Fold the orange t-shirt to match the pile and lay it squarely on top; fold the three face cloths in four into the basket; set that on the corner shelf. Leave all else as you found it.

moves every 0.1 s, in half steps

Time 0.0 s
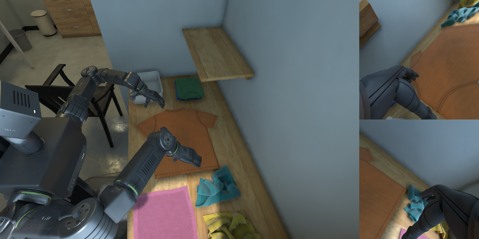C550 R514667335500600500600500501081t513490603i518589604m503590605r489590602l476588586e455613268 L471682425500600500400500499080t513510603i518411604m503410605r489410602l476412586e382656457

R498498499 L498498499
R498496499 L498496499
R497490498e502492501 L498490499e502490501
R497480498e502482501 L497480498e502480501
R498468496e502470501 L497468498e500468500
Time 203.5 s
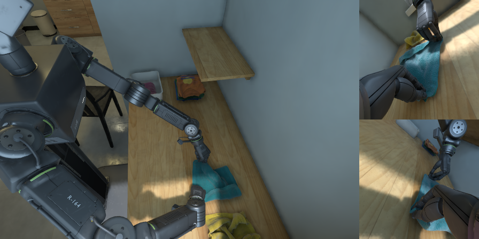C550 R523708309500600500521500598000t511532605i518542606m503541606r489538602l476540592e465622261 L534708355500600500439500579000t513467606i517463604m504455606r490462602l477461592e459633398

Ri497479489 L494506505500500500500t505459477i498518490m501512494
L493506503
Lt505462478
hold
Li498515492
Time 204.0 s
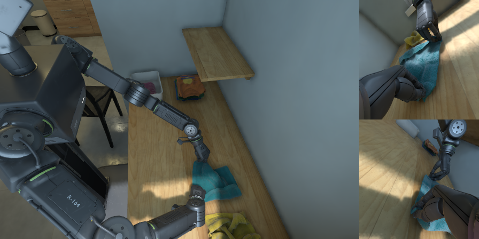C550 R523708309501600500521500598000t511533605i518542605m502542606r489538602l476540592e465622262 L534708355500600500439500579000t511466605i517463604m502455606r490462602l477461592e458633398

Re493514503
R498502503e483530503
Re475542504 L495504504
Rt507537479e471548506
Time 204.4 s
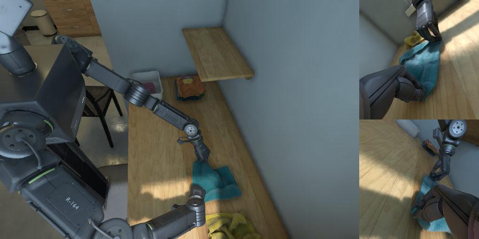C550 R523708309500600500521500598000t510533605i518542605m502542606r489538602l476540592e463626262 L534708355500600500439500579000t511466605i517463604m502455606r490462602l477461592e458633398

Re470550511
Re470552515
Re470552521
Re470552525
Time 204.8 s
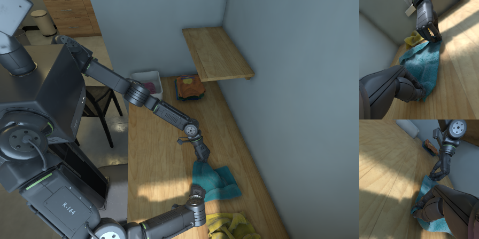C550 R523708310500600500521500598000t510534605i518542605m502542606r489538602l476540592e457634263 L534708355500600500439500579000t511466605i517463604m502455606r490462602l477461592e458633398

Re471552531
Re473552537
Re474550543
R498502499e482538536
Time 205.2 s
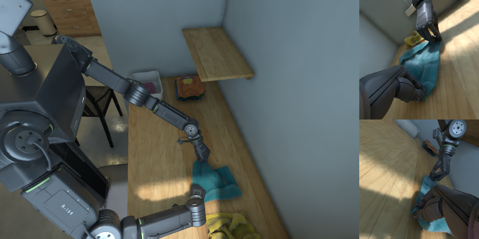C550 R523708310500600500521500598000t510534605i518542605m502542606r489538602l476540592e452643269 L534708355500600500439500579000t511466605i517463604m502455606r490462602l477461592e458633398

hold
hold
hold
hold
R499496502 L497500505
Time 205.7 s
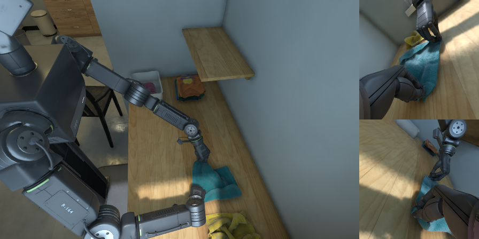C550 R523708309501600500521500598000t510534605i518542605m502542606r489538602l476540592e451646271 L534708355500600500439500579000t511466605i517463604m502455606r490462602l477461592e458633398

R499492502502502501500 L494494505500498500500
R499484502 L493486507498496499500e492518546
R498476503503504500500 L488478506497496498500t507462479e491518557
R497468505504506498500m503488494 L485470507495496497500e491514560
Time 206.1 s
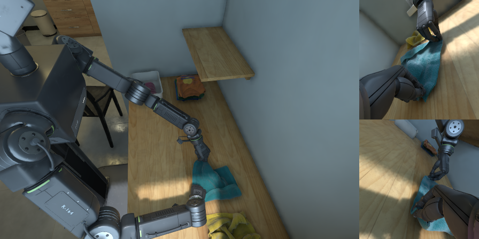C550 R523706309500600501522499597000t510535605i518541605m502543606r489538602l476540592e450645270 L534707355501600500437501578000t510461604i517463604m501452608r490462602l477461592e457635404

R495462507504506498500 L483464507495496497500i498516491m503516492
R495456507507506497500 L483458510495494497500t507472482
R496452509507508497500 L483454513495492497500m501513493
R498448513507508497500 L483450517495492497500
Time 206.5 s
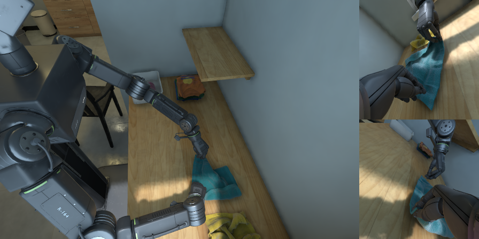C550 R523699311502600504526496596000t510535605i518541605m501543606r489538602l476540592e448645267 L531700357503600497435504575000t511456603i517463604m506454608r490462602l477461592e455638415

R497446515506508499500 L484450518493492495500t502507502i500495502m497504498r500496500l500496500
R496462512506506499500 L490462515495494497500
hold
L496494502t503498499i500501499m500505497
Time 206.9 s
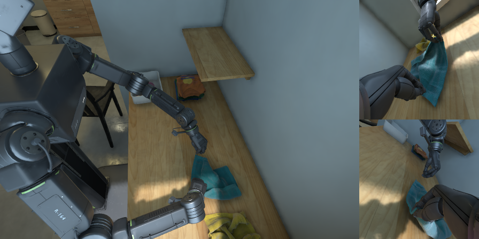C550 R523692313503600507530492595000t510535605i518541605m501543606r489538602l476540592e447644265 L530693359505600495432508573000t510459603i517461605m503455607r490458602l477457592e453639422

R499498502 L497498500t503500500i501500500m500504498
Lt502500500
Lt502502500i501497501m500503498
Lt501503500
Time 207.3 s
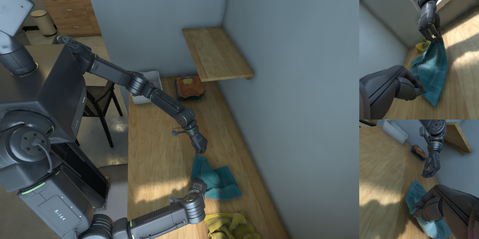C550 R523692313503600507530492595000t510535605i518541605m501543606r489538602l476540592e447644265 L530693359505600495432508573000t510459603i518461604m502456607r490458602l477457592e453639422

Lt501502500m501503499
Lt501500500i501498501m501503499
Lt501501500i502498501m500502499r500499500l499499500
L500502500t501509502i502492503m500495500r499493501l499494501
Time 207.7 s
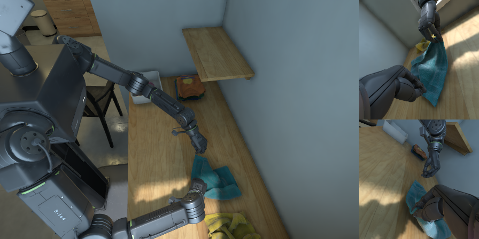C550 R523692313503600507530492595000t510535605i518541605m501543606r489538602l476540592e447644265 L530693359505600495432508573000t510459602i519461604m502456607r490457602l477456592e453639422

R498500503 L504506498502500501500t500522503i501480504m500487501r499483501l498485501
R498502506 L508510496503500502500t501527502i502472503m499480500r500481500l500478500
R499504509 L510514493505500503500t501522500i501481500m501486499r501482499
R497504510 L514520490505498503500t501512499i499487498m501489498l501490499
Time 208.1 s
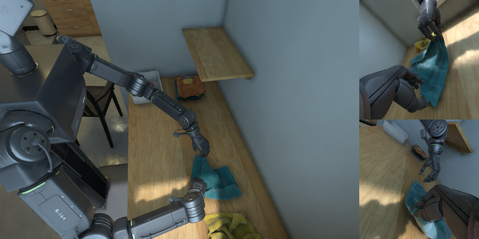C550 R523693314503600507530492595000t510535605i518541605m501543606r489538602l476540592e447645265 L531695358503600496432505573036t511486604i521437608m503437606r490436602l476434592e455638419

R498506513 L514522490504498505500i498495497l501495499
R498506513 L513526492504498505500
R498506513500502500500 L509526494505500503500i499499499m500499500l500499500
R498506513 L506526495505500503500t501500501
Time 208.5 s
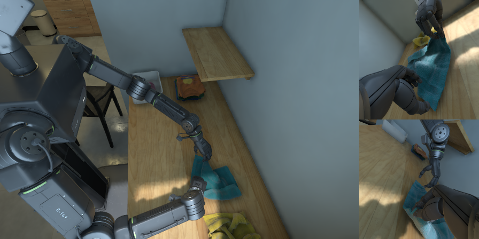C550 R523694315503600507530492595000t510535605i518541605m501543606r489538602l476540592e447645267 L534700356501600499431501572043t511489604i519433606m503433605r490433602l477431592e457636412

R496506512 L503526495i499500500
R496506512 L503528495e512486459
R496506512 L502528497t501499500e511484461
R498504513501500498500 L503526500e509484460
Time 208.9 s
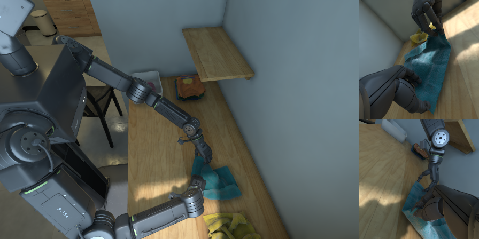C550 R523696317503600507531492595000t510535605i518541605m501543606r489538602l476540592e447646268 L535706355499600500431500572043t512488605i518433606m503433605r490433602l477431592e459634405

R499504512 L500522500e506486457
R499502509 L498518503e504488461
R498502506 L496512502m500501500e502488467
L495510504
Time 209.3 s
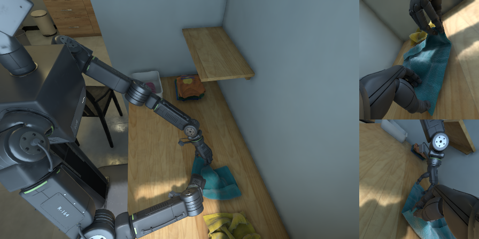C550 R523696319503600508531491595000t510535605i518541605m501543606r489538602l476540592e447647269 L536708355500600500431500572041t513488604i518434606m503434605r490433602l477431592e459632399

Li500500499
Lm500499501
Lr499500500
R499498502
Lt500497500i499502501m500502501r500503500l500502500
L493506507t500495500i500504501m500504501r500505500l500504500
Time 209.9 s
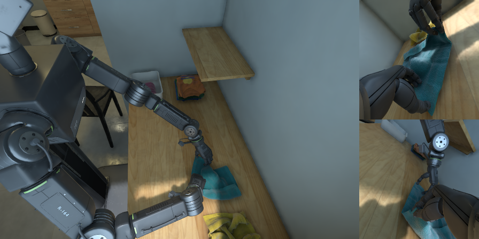C550 R523696319503600508531491595000t510535605i518541605m501543606r489538602l476540592e447647269 L536708355501600499431501572041t513488604i518434605m503435604r489434602l477431592e460631397

L490506507i500504501
L487508511t500495500i500505500m500504500r500505500l500504500
L486508512t500496500i500506500m500505500r500505500l500504500
L486508512t500496500r500505500l500504500e500502520
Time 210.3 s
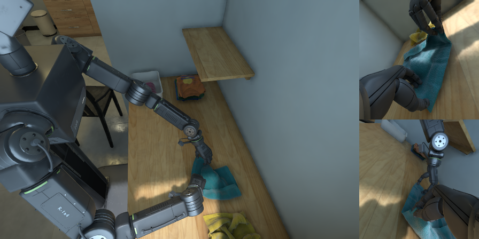C550 R523696319503600508531491595000t510535605i518541605m501543606r489538602l476540592e447647269 L536708355501600499431501572033t513483604i518437606m503438605r489440602l477437592e459632400

L486508512t500496500i500506500m500504501r500505500l500505500e502500518
L487508511t500496500i500506500m500504501r500505500l500505500e501496516
L486508512t500496500i500507499m500504500r500505500l500505500
Lt499496500i500507499m500505500r500505500l500505500
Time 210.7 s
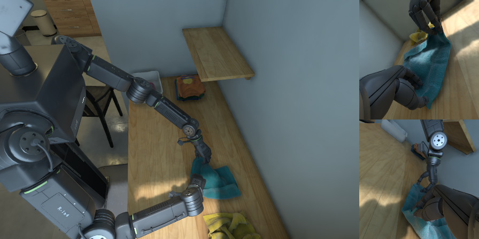C550 R523696319503600508531491595000t510535605i518541605m501543606r489538602l476540592e447647269 L535708356501600499431501572024t513478604i518441606m503442605r489447602l477443592e460632404

L486508512t499496500i500507500m500505500r500505500l500506500
L486508510t499496500r500505500l500506500
L486508510t500496500i500506500m500504501r500505500l500506500
L487508511t500496500i500508499m500504500r500505500l500506500
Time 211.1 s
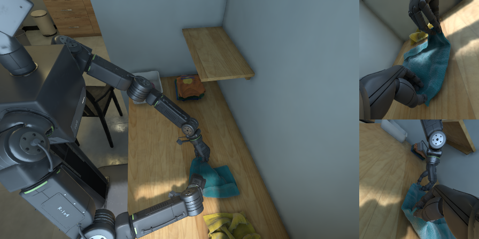C550 R523696319503600508531491595000t510535605i518541605m501543606r489538602l476540592e447647269 L534708357501600499431501572015t513474604i518446606m503446605r489453602l476450592e460632407

L487508511t500496500i500502499m500505500r500505500l500506500
L487510511t500495500m500505500r500505500l500506500
L487508511t500495500m500505500r500505500l501506500
Lt499495500m501500500r500505500
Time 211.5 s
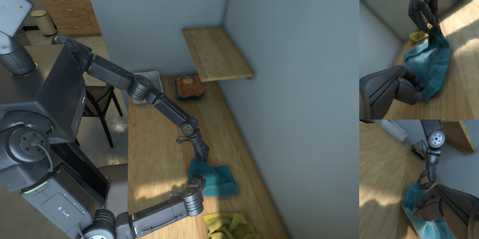C550 R523696319503600508531491595000t510535605i518541605m501543606r489538602l476540592e447647269 L533708358501600500431501572008t513469605i518448605m503449606r489459602l476458592e460633409

L490508507t499494500
Lt499494500
Lt499493499
Lt500489497i499504499m500502499r500491500l499496500
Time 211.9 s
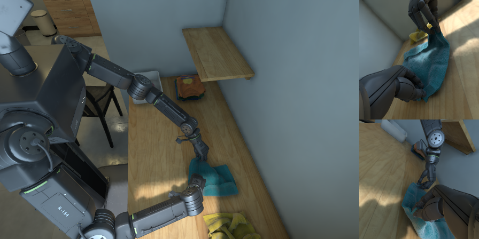C550 R523696319503600508531491595000t510535605i518541605m501543606r489538602l476540592e447647269 L533708358501600500431501572005t514466606i518447605m504448605r489462602l477460592e459633410

Lt501478490i499511497m500506498l500492500
Lt503467480i499517493m500510496r500493500
Lt504467479i499517493m500510496
Li499518492
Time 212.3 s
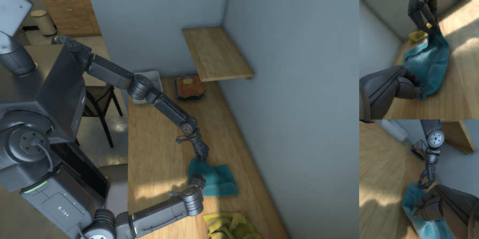C550 R523696319503600508531491595000t510535605i518541605m501543606r489538602l476540592e447647269 L533708358500600500431500572000t513458603i517447605m504451604r489454602l477452592e459633410

R499500502 Lm500507497
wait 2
R499496502500502500500 L493502503
R500492503 L492496504500498500500
R502486501502502501500 L492488504498498499500
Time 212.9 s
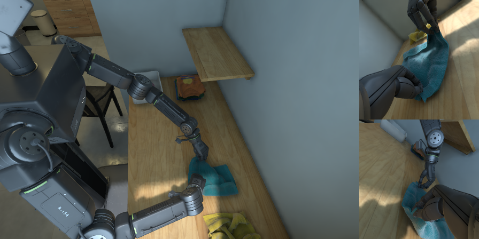C550 R523696319503600508531491595000t510535605i518541605m501543606r489538602l476540592e447647269 L532708358500600500431500572000t513451600i515448605m503454603r489453602l477452592e459633411

R500482503503502500500 L493478507t504481486
R499476502503504500500 L491468509498498496500
R499472504503504500500 L487462511496498495500
R502468504503504500500 L487456511t500509505i502504500m500501502r500506500l500506500
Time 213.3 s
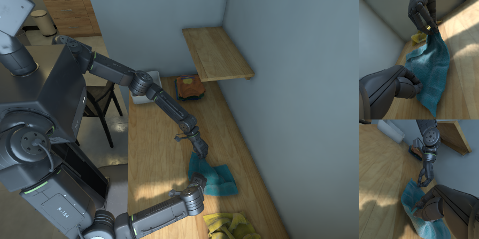C550 R523692319503599510533490594000t510535605i518541605m501543606r489538602l476540592e447646268 L532704360502600499430502571000t512450599i515447605m503454603r489453602l477452592e459632418

R504464505504506498500 L488450513495498497500
R505460506504506498500 L488446516493498495500t500509504i502505500m500502501r501503500l500504499
R505456506504506498500 L486446520493496495500t500509502i500507499m500503500l500500499
R504452508505506496500 L486444522493496493500i500507499
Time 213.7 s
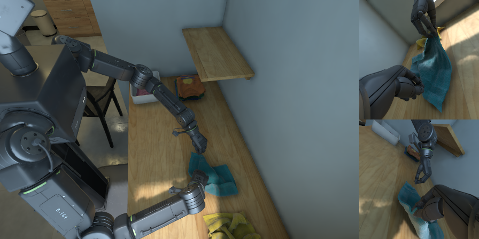C550 R525686320505599512536487592000t510535605i518541605m501543606r489538602l476540592e447645266 L530695362505600496429507570000t513457603i518449606m503457605r490458602l477457592e458630428

R501460508504506498500 L489454519495496494500i500507499e494486543
L492472511i500507500m500501501
Lt500498499i499504499m501500500
R500498500 Lt500496499m500501500
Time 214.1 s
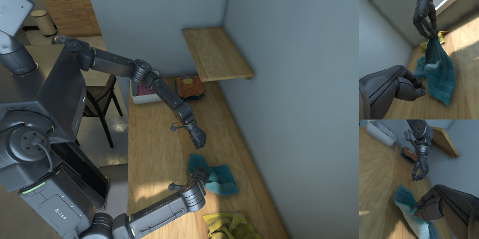C550 R525681321506599513538486591000t510535605i518541605m501543606r489538602l476540592e447645266 L529689364508599493428510569000t513462604i518454606m503458605r490458602l477456591e457629433

Li499503498
hold
hold
L497498500500498500500t500502500i500500499m500496500r499496500l499496501
R496500502 L498498499500494500500t500514501i500490500m499486501r499490500l498487502
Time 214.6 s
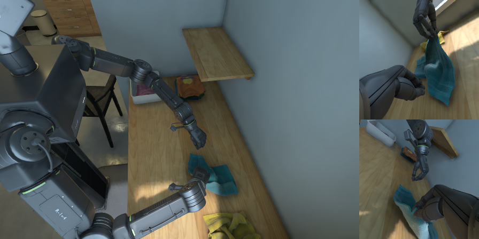C550 R525681321506599513538485591000t510535605i518541605m501543606r489538602l476540592e448644266 L529689364508599493428510568000t513461604i517453606m503458605r490457602l477455592e457629433

R496502502 L499500494502490501500t500522501i500483500m500479501r500481501l500480501
R496504502 L499502492502484504500t500523500i500483500m501485500r500481500
R496506502 L500504490502480504500m501489499
R496508502500502500500 L500508490502476504500r500494499l501494499
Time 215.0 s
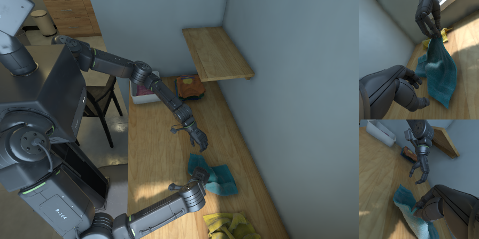C550 R525682321506599513538485591000t510535605i518541605m501543606r489538602l476540592e447645266 L529690363506600495422508562035t513485604i517435605m503438605r489436603l477436593e457630431

R498510503 L500514490502474504500i500499500m500496500
R497510505 L498518489502474504500r500499500
R497510505 L500520490504474505500
R495508504 L500522490504474505500
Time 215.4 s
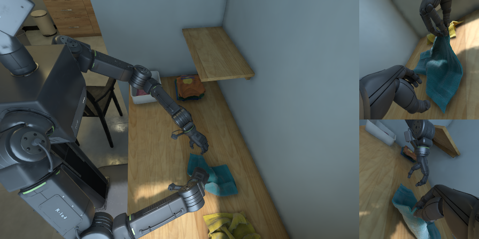C550 R525684322506599513539485591000t510535605i518541605m501543606r489538602l476540592e447645266 L530693361504600497413505549040t513487604i518434605m503434605r489434602l477432592e457633427

R496508502 L499526492504474505500
R496508502500502500500 L499530494502474504500
R496508502 L499534494502476504500
R495508504 L498536496502478504500
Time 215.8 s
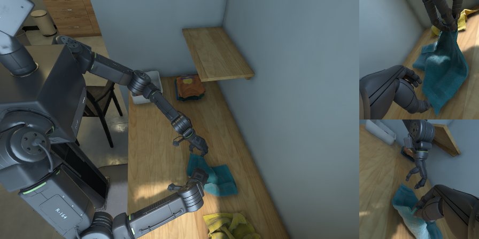C550 R525686322506599513540485591000t510535605i518541605m501543606r489538602l476540592e446646267 L530698360501600499406501535040t513487604i518434605m503434605r489434602l477432592e456636421

R495508504 L498542496502482501500
R498508503 L498546496
R498506503498502499500 L498544499500494500500
L498536499500496500500
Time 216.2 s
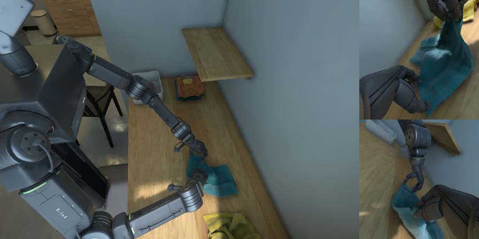C550 R524687322506599513540485591000t510535605i518541605m501543606r489538602l476540592e446647267 L530705359500600500404500528040t513487604i518434605m503434605r489434602l477432592e455639415

R496500502 L497522500
hold
hold
L496506502
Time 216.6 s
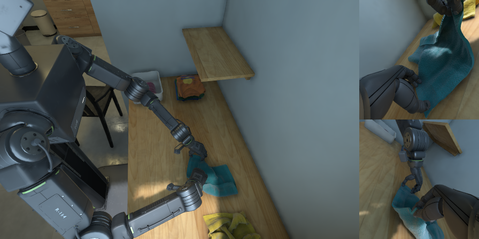C550 R524687322506599513541486590000t510535605i518541605m501543606r489538602l476540592e446647267 L530708359501600500403501526040t513487604i517434605m503434605r489434602l477432592e454639413

hold
R499500502 Lt500498500i501502500m500501500r500502500
Lt500495500i500505500m500505500r500505500l500503500
L496506502r500505500
Lt500496500r500506500l500503500
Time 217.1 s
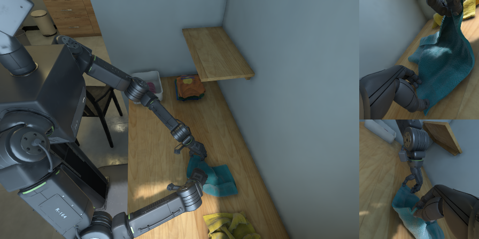C550 R524688322506599513541486590000t510535605i518541605m501543606r489538602l476540592e446647267 L530708358501600500403501526034t513484604i517436605m503438605r489439602l477435592e454639413

R499498502 Lt500496500i500505500m500504500r500506500l500503500
Lm500504500r500506500l500503500
Lt500496500i501505500m500504500r500506500l500504500
Lt500496500i501505500m500504500r500506500l500504500
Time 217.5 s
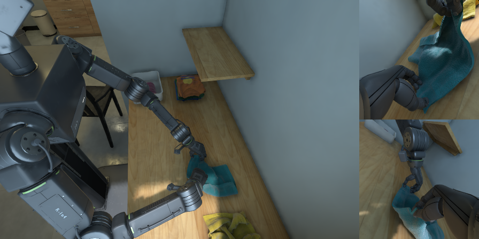C550 R524688322506599513541486590000t510535605i518541605m501543606r489538602l476540592e446647267 L530708358501600500404501526028t513481604i517439605m503441605r489446602l477439592e454639413

Lt500496500i500505500m500504500r500506500l500504500
Lt500496500i500505500m500504500r500506500l500505500
Lt500496500i500506500m500504500r500506500l500505500
Lt500496500i500506500m500504500r500506500l500506500
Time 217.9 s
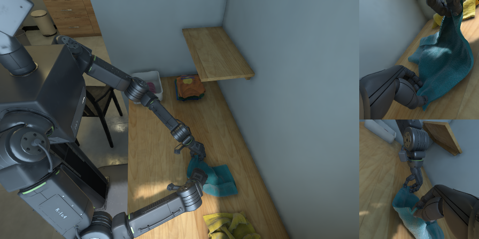C550 R524688322506599513541486590000t510535605i518541605m501543606r489538602l476540592e446647267 L530708358501600500404501526020t513477604i517442606m503446605r489454603l477445592e454639413

Lt500496500i500506500m500504501r500506499l500506500
Lt500496500i500507499m500504500r500506499l500506500
Lt500495500i500507499m500505500r500505500l500506500
Lt500495500i500507500m500505500l500506500
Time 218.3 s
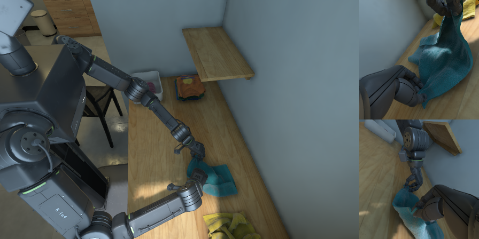C550 R524688322506599513541486590000t510535605i518541605m501543606r489538602l476540592e446647267 L530708358501600500404501526010t513472605i517448605m503451605r489460602l477453592e454639413

Lt500495500m500504500l500506500
Lt500494500i500501500m500505500l500506499
Lt500493500m500505500
Lm500506499l501503500
